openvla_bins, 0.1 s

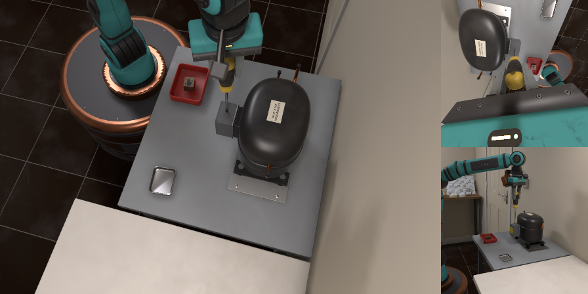R 10 -140 646, 3 35 94, -99 12 -2, 31. Camera 864, -3 -37 -93

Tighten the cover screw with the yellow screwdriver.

128 128 128 129 138 153 50
